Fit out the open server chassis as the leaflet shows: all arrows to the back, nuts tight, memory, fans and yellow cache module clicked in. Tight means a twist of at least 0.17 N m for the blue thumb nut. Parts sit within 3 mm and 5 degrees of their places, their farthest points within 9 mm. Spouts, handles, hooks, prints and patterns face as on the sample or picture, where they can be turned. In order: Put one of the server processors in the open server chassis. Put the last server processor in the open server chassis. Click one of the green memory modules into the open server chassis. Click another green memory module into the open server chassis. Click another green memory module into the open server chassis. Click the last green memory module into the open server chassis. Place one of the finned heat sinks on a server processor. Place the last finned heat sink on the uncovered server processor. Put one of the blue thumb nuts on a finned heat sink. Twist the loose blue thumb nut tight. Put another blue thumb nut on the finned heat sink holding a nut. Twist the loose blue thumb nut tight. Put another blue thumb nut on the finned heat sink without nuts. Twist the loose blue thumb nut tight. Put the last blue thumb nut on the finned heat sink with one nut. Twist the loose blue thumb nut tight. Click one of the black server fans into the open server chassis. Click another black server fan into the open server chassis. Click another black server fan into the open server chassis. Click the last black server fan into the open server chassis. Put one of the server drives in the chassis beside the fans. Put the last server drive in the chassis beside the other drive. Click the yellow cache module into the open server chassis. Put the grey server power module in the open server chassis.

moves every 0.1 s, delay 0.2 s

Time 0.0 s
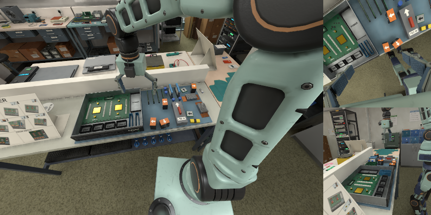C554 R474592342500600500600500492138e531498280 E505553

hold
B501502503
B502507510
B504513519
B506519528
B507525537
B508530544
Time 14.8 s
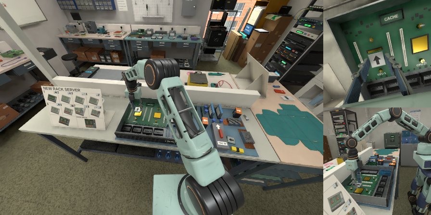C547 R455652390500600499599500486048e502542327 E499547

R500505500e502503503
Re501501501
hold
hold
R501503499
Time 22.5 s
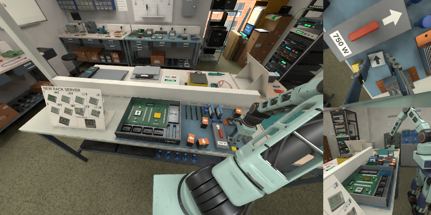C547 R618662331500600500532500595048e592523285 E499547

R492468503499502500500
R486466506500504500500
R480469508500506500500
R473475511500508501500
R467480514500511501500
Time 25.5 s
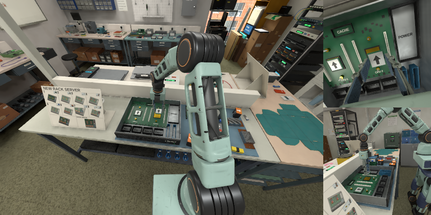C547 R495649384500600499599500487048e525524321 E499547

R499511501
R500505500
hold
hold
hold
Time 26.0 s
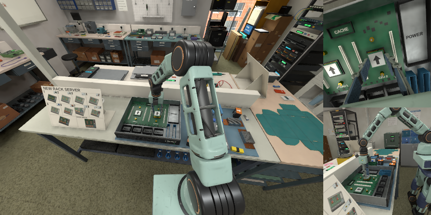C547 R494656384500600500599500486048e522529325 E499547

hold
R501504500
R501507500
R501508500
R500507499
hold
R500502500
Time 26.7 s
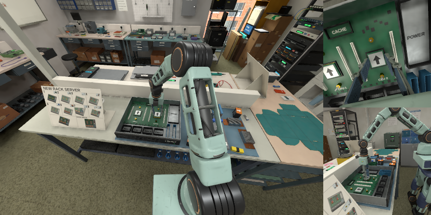C547 R494659384500600500599500486048e522530326 E499547

hold
hold
R500502500500500500510
hold
hold
hold
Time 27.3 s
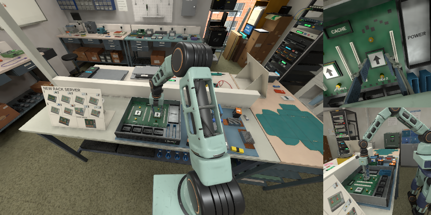C547 R494659385499600500599501487053e522531326 E499547

R500497500
R501490500
R504482500500500500460
R509474501500500500460
R516471502500500500460
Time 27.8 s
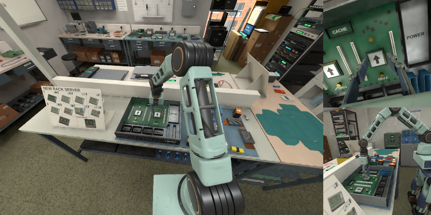C547 R494657384499600500599501487058e522530325 E499547

R524473502e518486489
R533478502e521488491
R541482503e522490492
R546488504e523493493
R551493505
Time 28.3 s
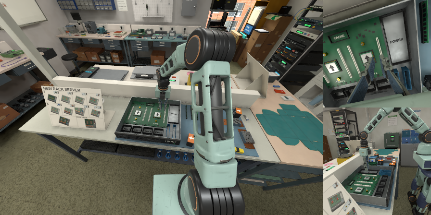C547 R507644385499600500599501487017e530522319 E499547

R554496505
R555498505
R554500505
R554501505
R554502505
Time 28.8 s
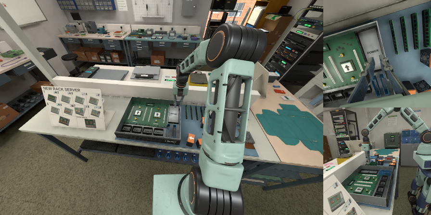C547 R535640388499600500599501487017e543520316 E499547

R553504504
R551507504
R548512504
R539516504
R527520503
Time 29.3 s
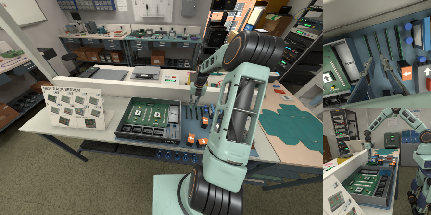C547 R563643390499600500599501487017e555523317 E499547

R515518502
R507513501
R502508500
hold
hold
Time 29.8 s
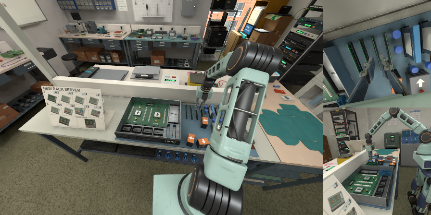C547 R574651391499600500599501486017e562530321 E499547

hold
R500505500
R501510500
R501515501499500500500
R501517501
R500514500
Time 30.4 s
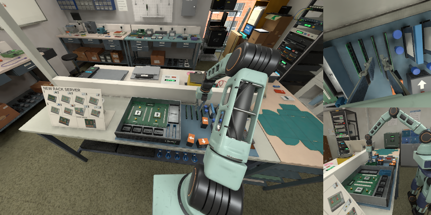C547 R574654391499600500599501486017e562531322 E499547

R500509500
R500504500
R500502500
hold
R500500500500500500482
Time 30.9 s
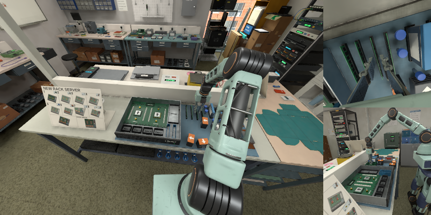C547 R574660391499600499599501486017e563535324 E499547

hold
hold
hold
hold
hold
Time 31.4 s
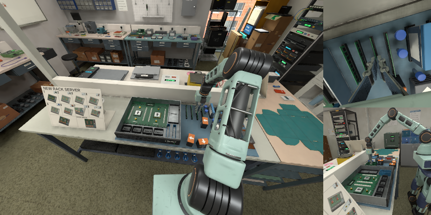C547 R574660391499600499599501486003e563535324 E499547

hold
hold
R500493500
R499485500
R494474500e498486490
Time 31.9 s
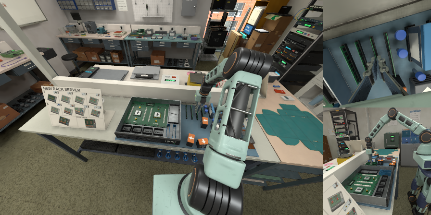C547 R574660391499600499599501486002e563535324 E499547

R489467500e495483487
R483466499
R475470500
R467474500
R460480500
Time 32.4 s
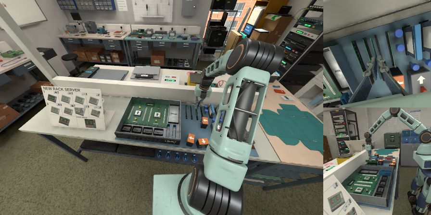C547 R570646391499600500599501487002e560527319 E499547

R454487500
R448491500
R445495500
R444498500
R444500500
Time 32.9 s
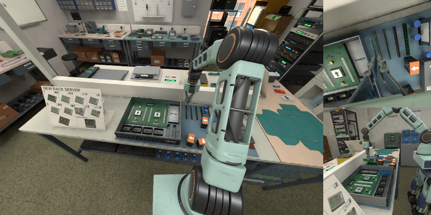C547 R547637391500600499599500487002e549521317 E499547

R444501500
R444501499
R444500500
R444499500
R444500500
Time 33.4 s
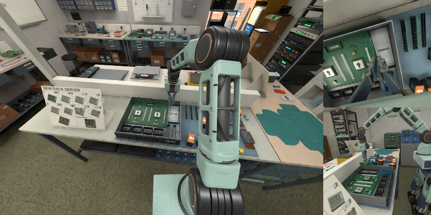C547 R517636391500600499599500487002e535522319 E499547

R444500500e477509506
R444500500e477511507
R444500499
R444501500
R444502500
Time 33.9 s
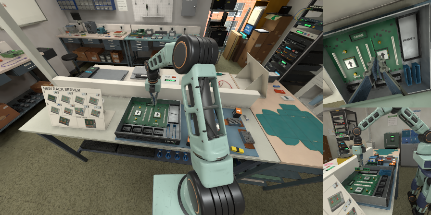C547 R486636391500600499599500487002e521527322 E499547

R445504500
R448508500
R451512500
R458519500501500501500
R467523500
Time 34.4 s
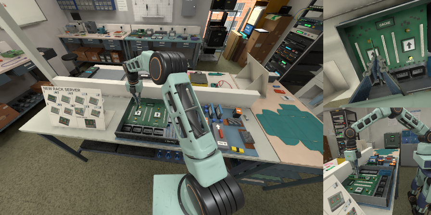C547 R457638392500600498599500486002e504538326 E499547

R477526500
R486525500
R494520500
R498512500
R500506500
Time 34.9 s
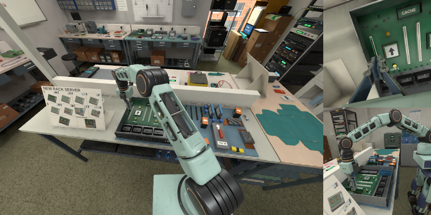C547 R441650392500600499599500486002e493551329 E499547

hold
hold
hold
hold
R500504500
R501509500
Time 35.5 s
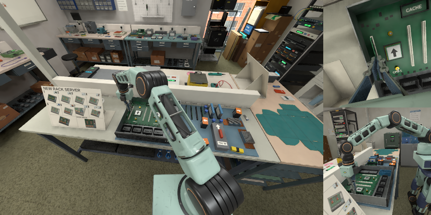C547 R440654392499600499599501486002e493553329 E499547

R501514500
R501515500
R500520500
R500526500
R500528500
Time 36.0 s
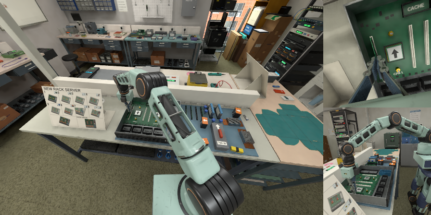C547 R439657393499600500599501486002e492554331 E499547

R500531500
R500529500
hold
hold
R500524500
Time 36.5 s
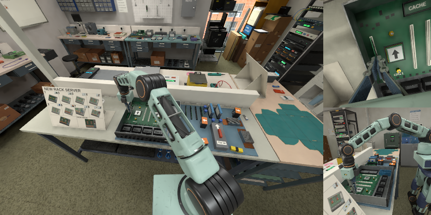C547 R439658394498600500599502486002e491557332 E499547

R500519500
R500512500
R500506500
R500501500
R500498500
hold
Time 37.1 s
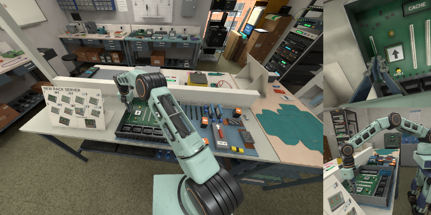C547 R440657392499600499599501486002e492555330 E499547

hold
R500497500500500500510
R500497500500500500504
R501494500
R501491499
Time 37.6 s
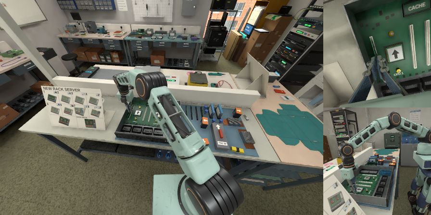C547 R440657392499600500599501486008e492554329 E499547

R505483500
R512475500
R522473501499500500508
R533477501e525475498
R544483501e531473498
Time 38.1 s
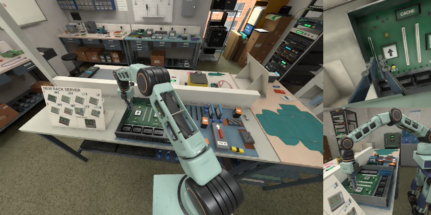C547 R444648392499600500599501486010e495549328 E499547

R551488501e532473496
R555493502e532476495
R556497502e532480496
R556499502e530484496
R557500502500500499500e530486495
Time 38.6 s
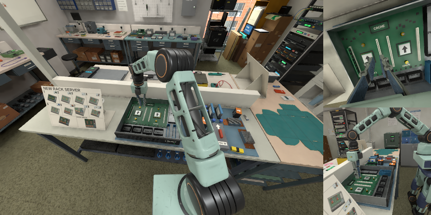C547 R469641392499600499599501486018e510534326 E499547

R555500501
R555500502
R556500502
R557500502
R556500501
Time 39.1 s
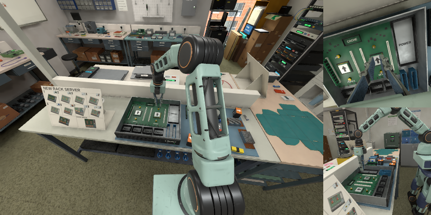C547 R500640393499600500599501487018e527526323 E499547

R556500501
R556501502
R556504502
R553507502
R550511501
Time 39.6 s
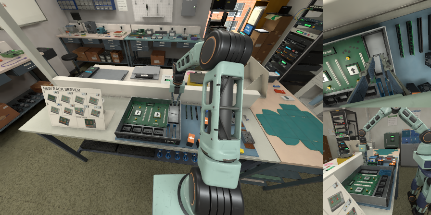C547 R530641393499600500599501487018e541524321 E499547

R541515501
R531520501
R519519501
R509515500
R503508500
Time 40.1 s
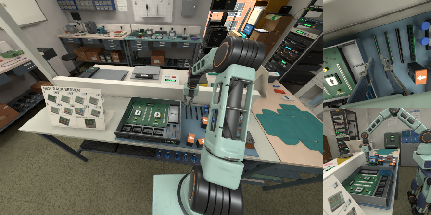C547 R552648394499600499599501487018e552527322 E499547

R500504500
hold
hold
hold
R500504500
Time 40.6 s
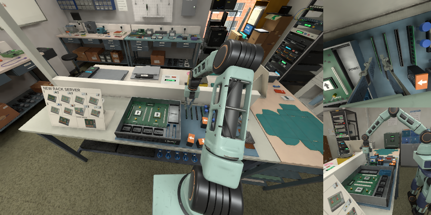C547 R554652394499600500599500487018e553530324 E499547

R500510500
R499515500
R499517500
R500514500
R501509500e505505503
R500505500
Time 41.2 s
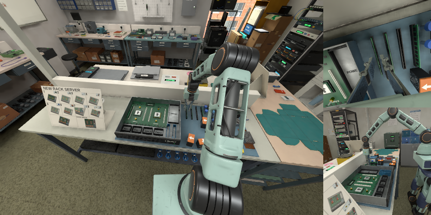C547 R553657394499600500599501486018e553532326 E499547

R500502500
hold
R500500500500500500482
hold
hold
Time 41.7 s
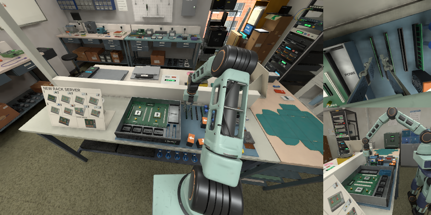C547 R553660394499600500599501487018e554534327 E499547

hold
hold
hold
hold
hold
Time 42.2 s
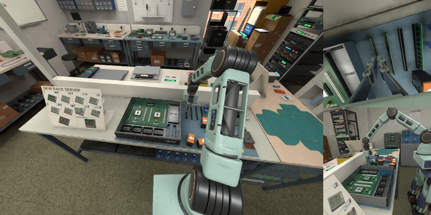C547 R553660394499600500599501487002e554534327 E499547

R500493500
R499485500
R494474499
R489467499
R482465499
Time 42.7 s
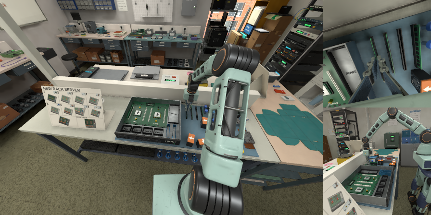C547 R553657394499600500599501487002e554532325 E499547

R475469498
R467476497
R460480497
R454486496
R448491496
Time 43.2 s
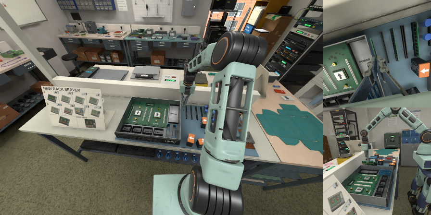C547 R542640393500600500599500487002e547523319 E499547

R445496496
R445499496
R445500496
R444501496
R445502496
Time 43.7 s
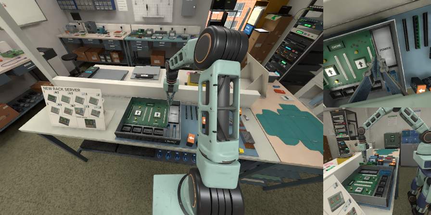C547 R515636391500600499599500487002e535522319 E499547

R446504496
R448508495e478511507
R451513496
R459518497
R466523497
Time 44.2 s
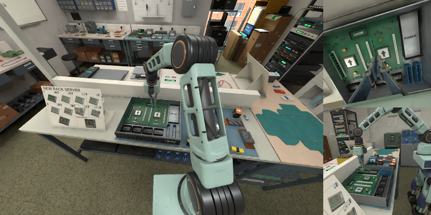C547 R485638389500600499599500487002e521526322 E499547

R478526498
R487525499
R494520500
R498513500
R500506500
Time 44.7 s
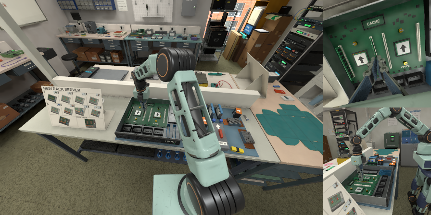C547 R469650388500600499599500486002e511535326 E499547

hold
hold
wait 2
R500504500
R501509500
R501513500
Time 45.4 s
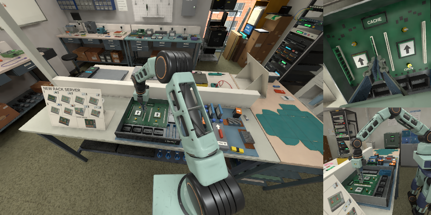C547 R469654388500600499599500486002e510536327 E499547

R500514500
R500518500
R500523500
R501525500
R501526500
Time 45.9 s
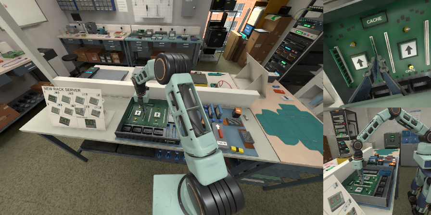C547 R468657389499600500599501486002e509538329 E499547

R501526500
hold
hold
R500522500
R500517500
R500511500
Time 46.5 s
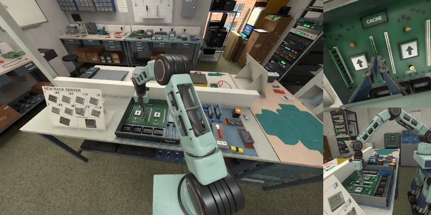C547 R468658389499600500599501486002e509539331 E499547

R501505500
R501501500
R500498500
hold
hold
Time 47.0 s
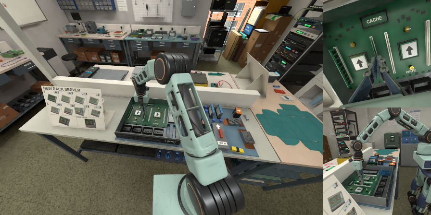C547 R469657388499600500599500486002e510538328 E499547

R500498500500500500510
R500498500500500500504
R501496500
R501492500
R504484500
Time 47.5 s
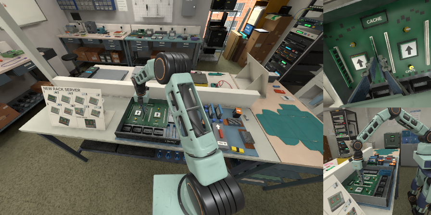C547 R469657388500600500599500487010e509538328 E499547

R510476500
R519474501499500500508
R529477501
R539482502
R547487502500500500500
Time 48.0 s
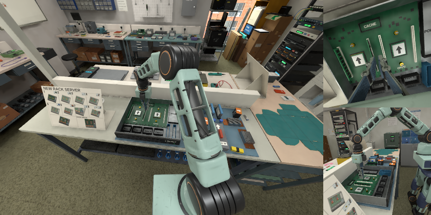C547 R475646388500600500599500486011e513532325 E499547

R552492502e530487494
R553496502
R554498503
R553500503
R553500503
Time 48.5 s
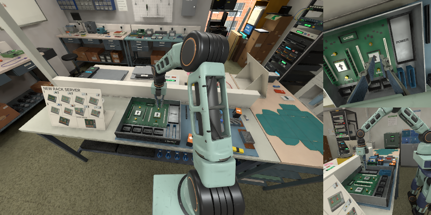C547 R501641389499600500599501487018e528524321 E499547

R554500502500501500500
R553500502
R553501502
R554503503
R554505503
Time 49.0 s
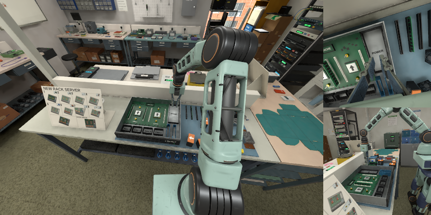C547 R530641390499600500599501486018e541522319 E499547

R551508502
R546511502
R538515502e520511504
R528519501e516512506
R516518501e509510506
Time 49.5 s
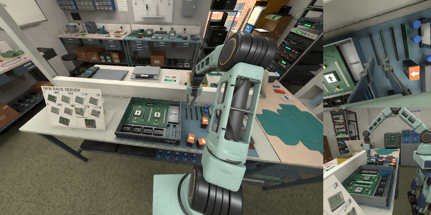C547 R557645391499600500599501486018e553524319 E499547

R506513501e504507505
R502508500
hold
R500501500
hold
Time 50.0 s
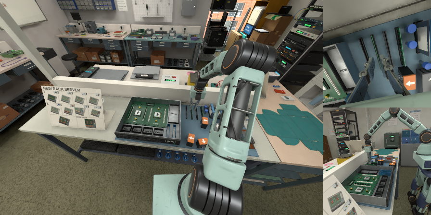C547 R563652391499600500599501486018e559529321 E499547

hold
R501504502
R502509503
R502515503
R501518502500499500500
R500515501
